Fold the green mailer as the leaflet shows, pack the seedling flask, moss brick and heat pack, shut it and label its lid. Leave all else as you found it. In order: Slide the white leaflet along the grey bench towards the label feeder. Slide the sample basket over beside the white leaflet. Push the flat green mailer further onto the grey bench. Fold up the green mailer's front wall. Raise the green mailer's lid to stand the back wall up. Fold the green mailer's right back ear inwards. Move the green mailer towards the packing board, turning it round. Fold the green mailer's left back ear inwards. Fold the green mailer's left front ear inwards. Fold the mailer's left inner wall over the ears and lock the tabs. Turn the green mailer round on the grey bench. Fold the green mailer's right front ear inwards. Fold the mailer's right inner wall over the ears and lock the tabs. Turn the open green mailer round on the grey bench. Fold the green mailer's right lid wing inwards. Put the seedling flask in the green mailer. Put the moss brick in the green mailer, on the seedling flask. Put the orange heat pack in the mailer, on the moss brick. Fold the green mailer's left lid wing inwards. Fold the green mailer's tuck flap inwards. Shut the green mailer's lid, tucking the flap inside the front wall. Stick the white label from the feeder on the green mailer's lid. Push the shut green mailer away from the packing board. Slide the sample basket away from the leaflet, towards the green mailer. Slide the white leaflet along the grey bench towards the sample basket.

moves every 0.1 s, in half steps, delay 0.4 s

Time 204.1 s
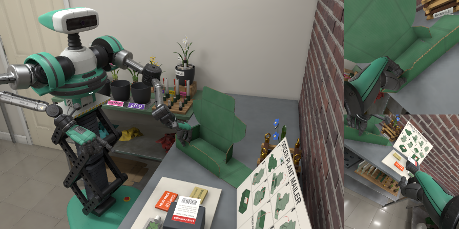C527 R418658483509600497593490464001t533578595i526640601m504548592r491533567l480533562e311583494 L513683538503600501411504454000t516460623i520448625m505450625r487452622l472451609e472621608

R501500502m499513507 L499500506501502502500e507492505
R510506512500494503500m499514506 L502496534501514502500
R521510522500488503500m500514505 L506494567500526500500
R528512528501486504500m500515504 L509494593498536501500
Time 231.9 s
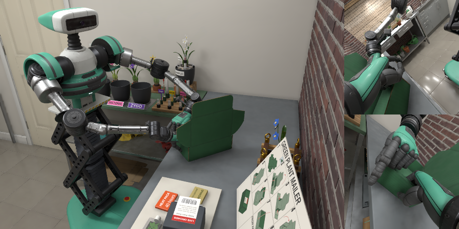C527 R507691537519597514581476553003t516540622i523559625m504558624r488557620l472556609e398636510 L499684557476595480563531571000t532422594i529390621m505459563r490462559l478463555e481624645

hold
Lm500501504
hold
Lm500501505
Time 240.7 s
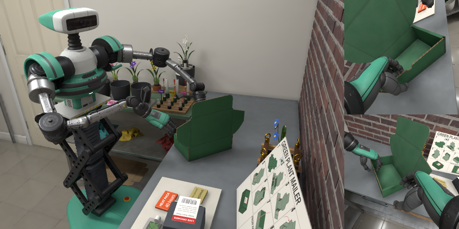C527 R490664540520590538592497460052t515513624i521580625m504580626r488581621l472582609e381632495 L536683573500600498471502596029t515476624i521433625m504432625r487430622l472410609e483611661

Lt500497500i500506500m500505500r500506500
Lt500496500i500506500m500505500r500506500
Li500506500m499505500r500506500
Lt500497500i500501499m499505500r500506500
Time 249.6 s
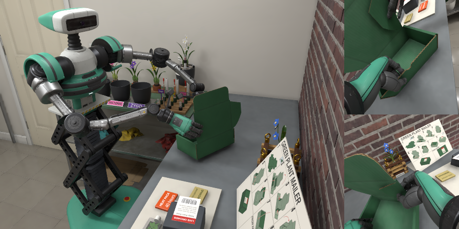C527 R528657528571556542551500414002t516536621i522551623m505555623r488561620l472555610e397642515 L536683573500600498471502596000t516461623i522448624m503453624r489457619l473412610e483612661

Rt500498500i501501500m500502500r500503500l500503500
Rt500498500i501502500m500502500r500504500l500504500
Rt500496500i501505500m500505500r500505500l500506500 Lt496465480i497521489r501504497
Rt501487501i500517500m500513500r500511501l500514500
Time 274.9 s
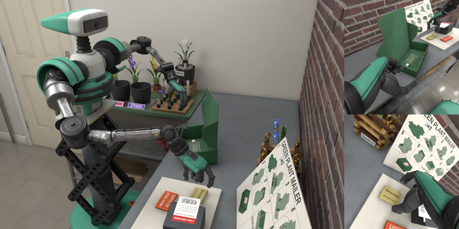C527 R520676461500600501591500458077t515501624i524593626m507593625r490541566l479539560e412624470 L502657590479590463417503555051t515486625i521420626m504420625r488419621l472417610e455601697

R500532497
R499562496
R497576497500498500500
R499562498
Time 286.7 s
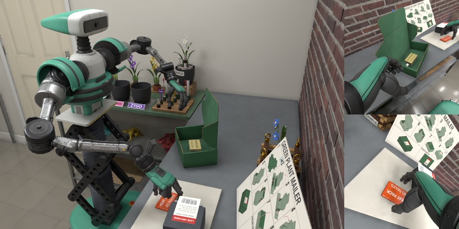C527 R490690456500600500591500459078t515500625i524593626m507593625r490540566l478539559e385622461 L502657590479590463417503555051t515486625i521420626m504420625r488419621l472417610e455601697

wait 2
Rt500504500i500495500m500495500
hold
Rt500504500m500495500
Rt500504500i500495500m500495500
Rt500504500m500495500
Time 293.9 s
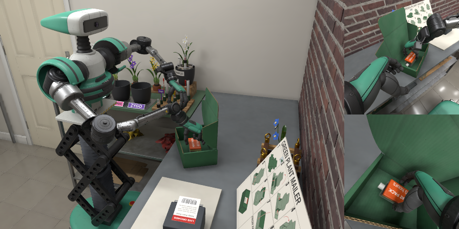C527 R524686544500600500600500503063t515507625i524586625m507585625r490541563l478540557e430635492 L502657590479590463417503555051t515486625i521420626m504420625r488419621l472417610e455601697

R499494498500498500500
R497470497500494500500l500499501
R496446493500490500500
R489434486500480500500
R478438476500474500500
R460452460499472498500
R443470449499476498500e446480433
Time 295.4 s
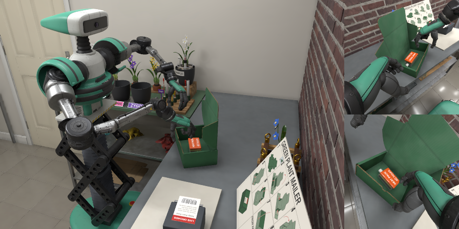C527 R507670529503600500595498532063t515507625i524586625m507585625r490541566l478539559e414627472 L502657590479590463417503555051t515486625i521420626m504420625r488419621l472417610e455601697

Rt500496500i499506501m499504500r500500504l501500501
Rt500488500i498512500m499510500r499501525l501498514
Rt500483499i498517499m498516500r497526550l499510538
Rt500485498i498511499m498516500r495552550l493542546
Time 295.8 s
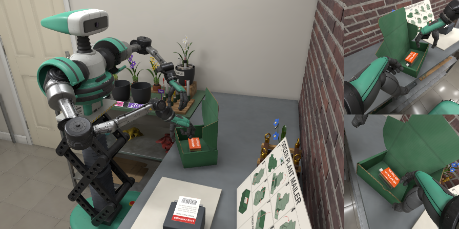C527 R507670529502600500595498532063t515507625i524586625m507585625r490541566l478539559e414627472 L502657590479590463417503555051t515486625i521420626m504420625r488419621l472417610e455601697

Ri499507498r498563528l492562528
Rr500537506l495550506
Rr502517498l499527493
Rm500501500r501507499l500511495
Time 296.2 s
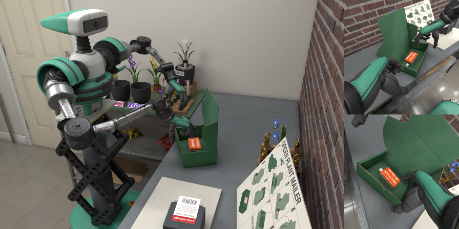C527 R507670529502600500595498532086t515496625i522599626m505595626r489542594l480537577e414627472 L502657590479590463417503555051t515486625i521420626m504420625r488419621l472417610e455601697

Rr500506499
hold
Rt500510502i500499500m500496500r500496500l500496502
Ri500498500m500495500r500495500l500496502
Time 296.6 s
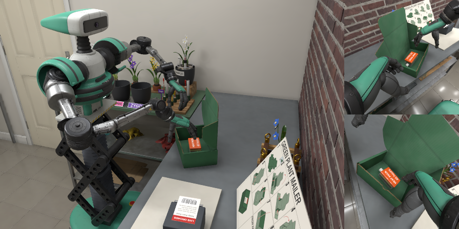C527 R507670529502600500595498532096t515488623i521602626m504606626r487601622l472599605e414627472 L502657590479590463417503555051t515486625i521420626m504420625r488419621l472417610e455601697

Rt500509501r500495500l500496502
Rt500505500m500496500r500495500l500495502
Rt500504500m500496500r500495500l500495502
Rt500505500i500504498m500496500r500495500l500495502
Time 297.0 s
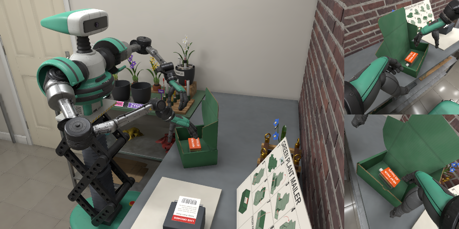C527 R507670529502600500595498532096t515490623i521600626m504605626r487606622l472602603e414627472 L502657590479590463417503555051t515486625i521420626m504420625r488419621l472417610e455601697

Rt500505500i500509498m500496500r500495500l500494501
Rt500505500m500496500r500495500l499496500
Rt500504500m500496500r500495500l499498500
Rt500504500m500495500r500495500l499502499
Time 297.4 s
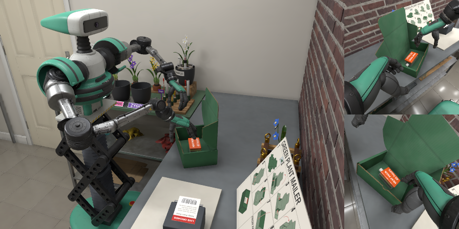C527 R507670529502600500595498532082t515500624i521595627m504599626r488598622l473591608e414627472 L502657590479590463417503555051t515486625i521420626m504420625r488419621l472417610e455601697

Rt500504500m500495500r500495500l499503498
Rt500504500m500495500r500495500l499503498
Rt500504500m500495500r500495500l499508498
Rt500504500m500495500r500495500
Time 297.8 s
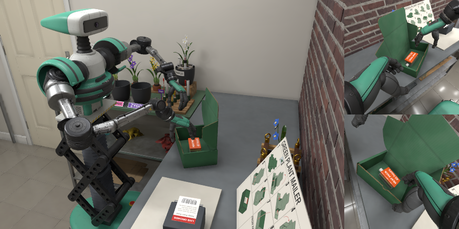C527 R507670529502600500595498532077t515506624i521601626m504594626r488592622l473583611e414627472 L502657590479590463417503555051t515486625i521420626m504420625r488419621l472417610e455601697

Rt500504500m500495500r500495500
Rt500503500m500495500r500495500
Rt500503500m500495500r500495500
Rt500503500m500495500r500495500
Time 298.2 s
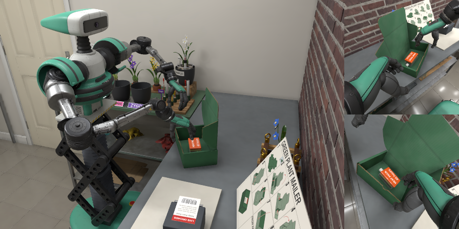C527 R507670529502600500595498532070t515510624i521602625m504588626r488586622l473584611e414627472 L502657590479590463417503555051t515486625i521420626m504420625r488419621l472417610e455601697

Rt500503500m500495500r500495500
Rm500494500r500495500
Rt500503500m500494500r500495500
Rm500494500r500495500
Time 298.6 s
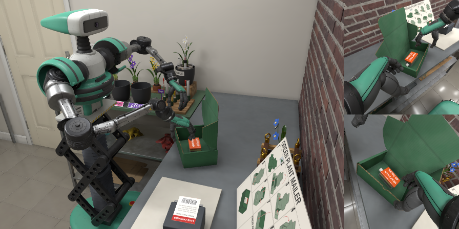C527 R507670529502600500595498532063t515514624i521602625m504582626r488580622l472590609e414627472 L502657590479590463417503555051t515486625i521420626m504420625r488419621l472417610e455601697

Rt500503500m500494500r500495500
Rt500503500m500494500r500495500
Rm500494500r500495500
Rt500503500m500494500r500495500
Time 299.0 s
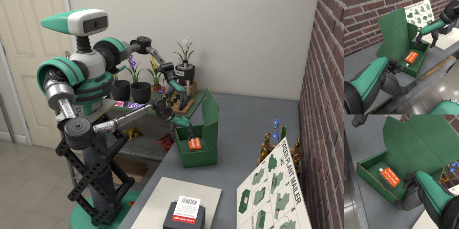C527 R507670529502600500595498532056t515517624i521602625m504575626r488573622l472590609e414627472 L502657590479590463417503555051t515486625i521420626m504420625r488419621l472417610e455601697

Rt500503500m500494500r500495500
Rt500503500m500494500r500495500
Rt500503500m500494500r500495500
Rt500503500m500494500r500495500
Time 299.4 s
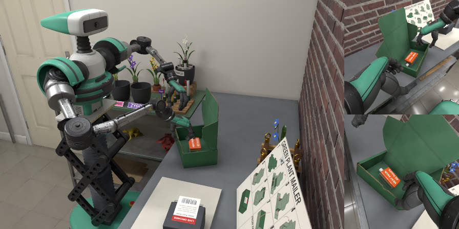C527 R507670529502600500595498532049t515521625i521602625m504567626r488567622l472590609e414627472 L502657590479590463417503555051t515486625i521420626m504420625r488419621l472417610e455601697

Rt500503500m500494500r500495500
Rt500504500m500494500r500495500
Rt500504500m500494500r500495500
Rt500504500r500495500
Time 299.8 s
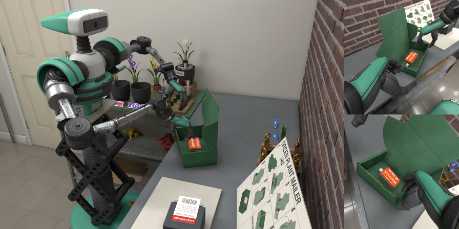C527 R507670529502600500595498532042t515524625i521602625m504560626r488561622l472590609e414627472 L502657590479590463417503555051t515486625i521420626m504420625r488419621l472417610e455601697

Rt499504500
hold
Rt500503500
Rt500504500
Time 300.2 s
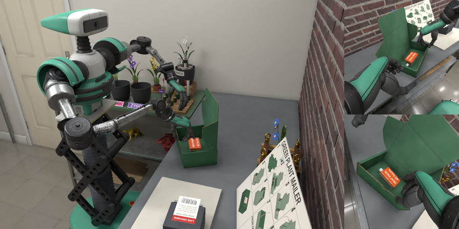C527 R507670529502600500595498532035t515527625i521602625m504553626r488555622l472590609e414627472 L502657590479590463417503555051t515486625i521420626m504420625r488419621l472417610e455601697

Rt500504500
Rt500504500
Rt500504500
Rt500504500
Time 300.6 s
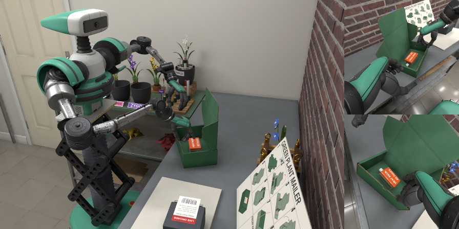C527 R507670529502600500595498532029t515533625i521602625m504550626r488551622l472590609e414627472 L502657590479590463417503555051t515486625i521420626m504420625r488419621l472417610e455601697

Rt500504500
Rt500504500
Rt500502499i500499500m500500499r499510501
Rt501513495i500493502m500497498r500519500
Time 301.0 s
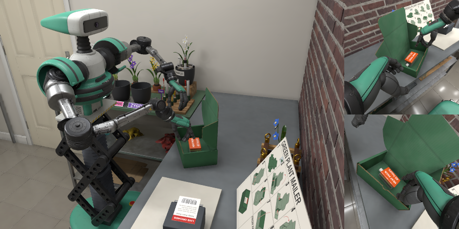C527 R507670529502600500595498532024t515537625i521602625m504550626r488551622l472590609e414627472 L502657590479590463417503555051t515486625i521420626m504420625r488419621l472417610e455601697

Rt500502500i500499500m500500499r500501500l501497500
Ri500501499r500493499l501495500
Ri500503498r500493499l500495500
Rr500494499l500495500
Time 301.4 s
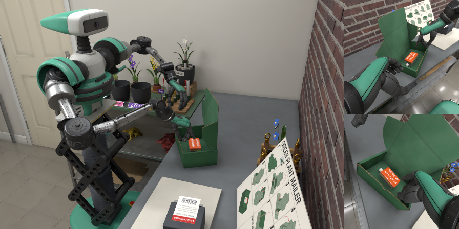C527 R507670529502600500595498532018t515542624i521600626m504550625r487556622l472591609e414627472 L502657590479590463417503555051t515486625i521420626m504420625r488419621l472417610e455601697

Rr500496500l500495500
Rl500495500
Rt500508496i500503499m500498499r500514501l500493500
Rt502524488i500494501m500494497r500521500l500494500
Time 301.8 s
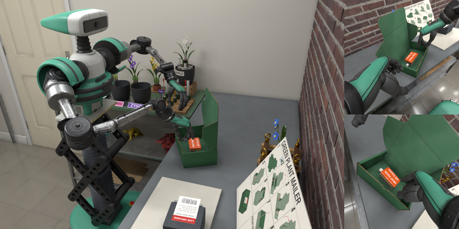C527 R507670529502600500595498532014t516544624i520595627m504551625r487555621l472585609e414627472 L502657590479590463417503555051t515486625i521420626m504420625r488419621l472417610e455601697

Rt505535478i500484502m501490494
Rt503526483i500487501m501491495
Rt502514489i500491500m500494496r500502500
Rt500505497i500497500m500498499
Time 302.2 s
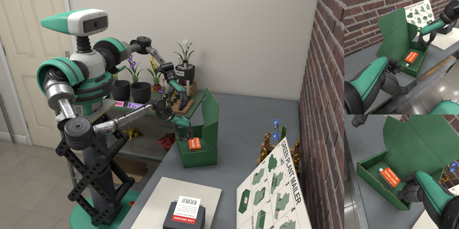C527 R507670529502600500595498532013t516545624i520595627m504550625r487554622l472578609e414627472 L502657590479590463417503555051t515486625i521420626m504420625r488419621l472417610e455601697

Rt499498501i500503499m500501501
Rt499492505i500509499m500504503l500499500
Rt498485508i500514498m500505504
Rt497479510i501517497m499507504
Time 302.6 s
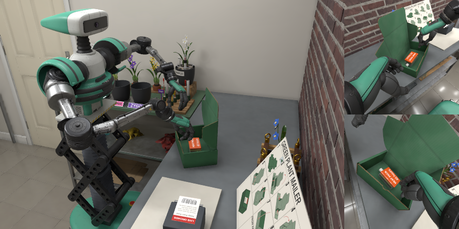C527 R507670529502600500595498532000t518569611i521582629m504541619r487572622l472575609e414627472 L502657590479590463417503555051t515486625i521420626m504420625r488419621l472417610e455601697

Rt497482508i501513497
Ri500507498
Rm500502501 L506506495
Rt498497501 L528528480
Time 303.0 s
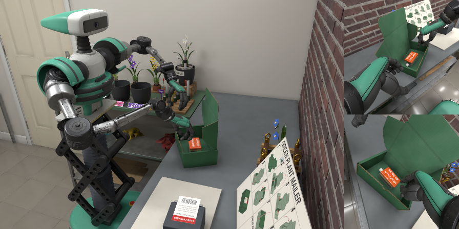C527 R507670529502600500595498532000t518560617i521592628m505545623r487572622l472574609e414627472 L502657590479590463417503555051t515486625i521420626m504420625r488419621l472417610e455601697

Ri500499500 L543542470500502500500
Rt498498501 L532532476
R502506499r500499500
R500520500t498493503i500502500m500502501l500499500 L500500500
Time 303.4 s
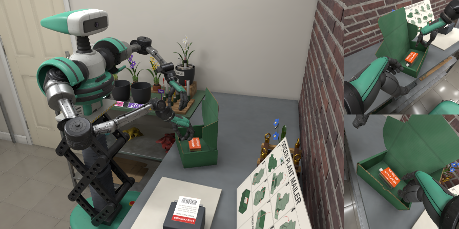C527 R507670529502600500595498532012t517548622i521602625m504548624r487572622l472574609e414627472 L503658589479590463417504555051t515486625i521420626m504420625r488419621l472417610e455601697

R497536503t498494502i500495500r500495500l500495500
R498546501i500495500r500495500l500495500
R500548500r500495500l500495500
R500548497t498498501i500497500r500495500l500495500
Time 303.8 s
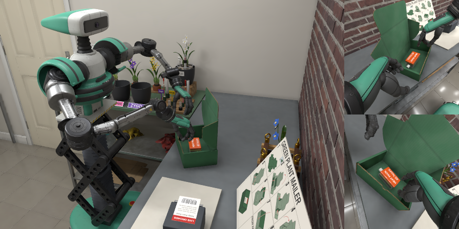C527 R507671529502600500595498532011t516548623i521601626m504548624r487571622l472574609e414627472 L508663585479590463417503556051t515486625i521420626m504420625r488419621l472417610e462604692

R497562497i500496500r500495500l500495500
R499564496t498496501i500496500r500495500l501495500
Ri500496500r500494500l501495500
Ri500496500r500495500l500495500
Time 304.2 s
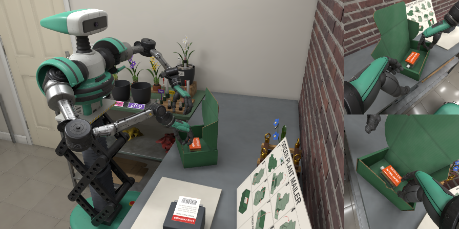C527 R507676529503600501595497532013t516545624i521596625m504549625r487566622l472568609e413630473 L508663586479590463417504556051t515486625i521420626m504420625r488419621l472417610e462603692

R502560496498500507500i500496500r500494500l500495500
Rt499490504i500496500r500494500l500495500
Rt499488504i500496500r500494500l500495500
Ri500496500l500495500
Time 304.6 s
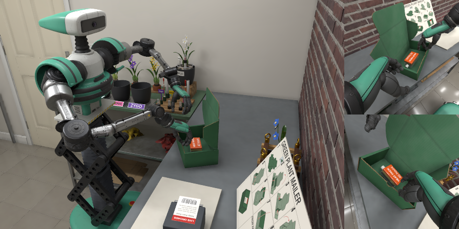C527 R507677529505600501594495533006t516550621i521591626m504551626r487559622l473561609e413630473 L507663586479591463417504556051t515486625i521420626m504420625r488419621l472417610e462603692

Ri500496500m500498499
R497556497t499486505i500496500
Ri500496500
Ri500495500m500498499
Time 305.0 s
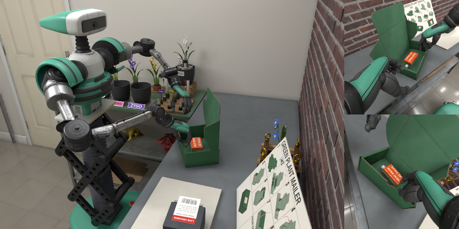C527 R507677529505600501594495533002t516552620i521586626m504552626r487552622l472555609e413631473 L507663586479590463417504556051t515486625i521420626m504420625r488419621l472417610e462604692

Rt499485505i500495500
Ri500495500m500499500
Rt499484506i500495500
Rt499483506i500494500
Ri500494500
Ri500494500
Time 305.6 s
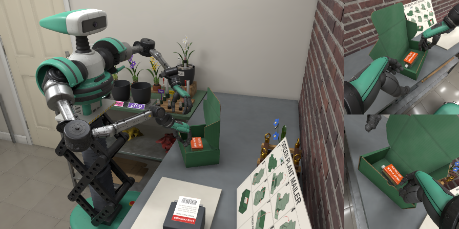C527 R507677530506600501594494533000t516552619i521578626m504553626r487551622l472553609e413631473 L507663586479590463417504556051t515486625i521420626m504420625r488419621l472417610e462604692

Rt499482507i500494500
Rt499481508i500494500
Ri500494500
Ri500494500
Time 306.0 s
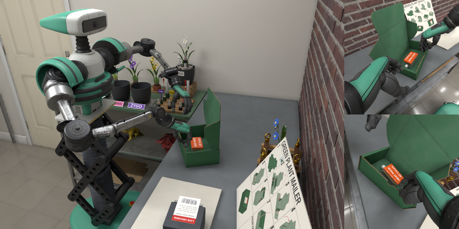C527 R508678530505600501594494533000t516551617i521571626m503554626r487551622l472553609e413631473 L507663586479590463417504556051t515486625i521420626m504420625r488419621l472417610e462604692

Ri500494500 L510504497
Ri500494500 L513506494
Ri500493500
Ri500492499
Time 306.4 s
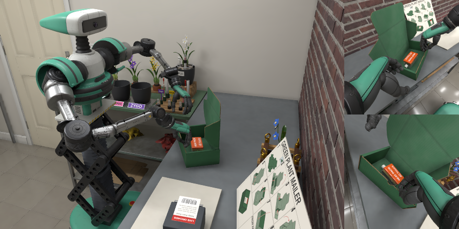C527 R508678530505600501594494533000t516552617i521564626m503555627r487551622l472553609e413631473 L507663586479590463417504556051t515486625i521420626m504420625r488419621l472417610e462604692

Rt499487506i500493497m501495497r500499499l500498500
Rt501502500i499484493m501490495r501497498
Rt503515493i498477489m501486493r501495498
R493552495t503519489i498474487m501485492
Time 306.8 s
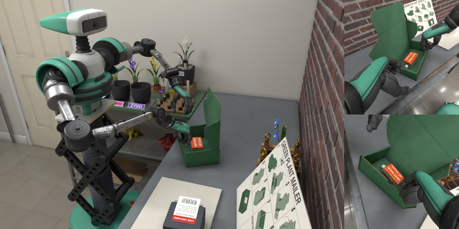C527 R508678530505600501594494533000t516552617i521559627m503555627r487551622l472553609e413631473 L508663586479590463417504556051t515486625i521420626m504420625r488419621l472417610e463604692

R497546497
R502514499t504519488i495478489m501495497r500499499l500502500
Rt505517490
Rt506517490i497479490
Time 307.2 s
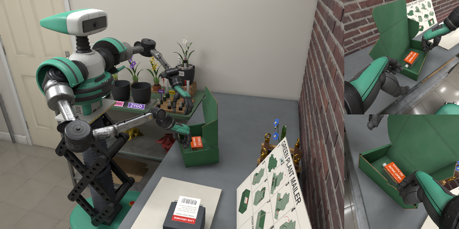C527 R507682529503600501594497533000t516553616i524556626m504546622r488547620l472551609e413631473 L509663586479590463417504556051t515486625i521420626m504420625r488419621l472417610e463604692

Ri497479490
R500502500t506517489i497480490
R502500499t506515491i498481491m502496498r500501501 L502500499
R502500499t504508495i499485494m501497499r500502501
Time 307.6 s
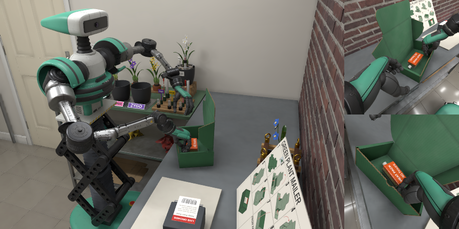C527 R507685529502600500594498533000t514556615i522551624m503544621r488545619l472552609e412633474 L509663585479590463417504556051t515486625i521420626m504420625r488419621l472417610e463604692

Rt502501499i499489497m501499500r500502501
R501502502t501494501i502493498m500500501r500503501 L498500501
Rt502487504i504497500m501502502r499503501
R500502500501500502500t499485504i500499499m500504502r499503501
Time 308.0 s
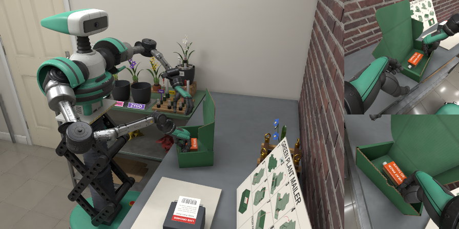C527 R507686529502600500594498533000t514557616i521550624m504545622r488545619l472553609e412633474 L509663585479590463417503556051t515486625i521420626m504420625r488419621l472417610e463604692

hold
Ri500501500
Rt497488503m499506503
R503484500t497486503i501504501m498509504r500503501l500503500
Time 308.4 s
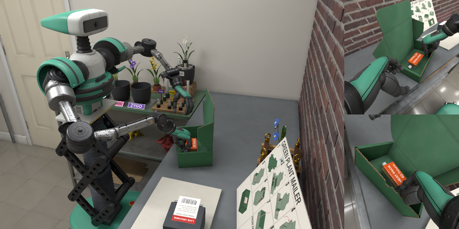C527 R507685529502600500594498533000t515552616i524550626m504544623r488549621l472553609e413633475 L509663585479590463417504556051t515486625i521420626m504420625r488419621l472417610e462604692

R508458501t497478504i502515503m498514504r500513502l499510501
R507438502500502497500t497470504i502525504m497528505r500518501l499519501
R495436504502506499500t497470503i501527503m499528502r501520500l501519500
R477450503500510500500t499481501i500518501r501512499l501516499
R465470505500514500500t501491502i499510500m501509499r500510499l501510499
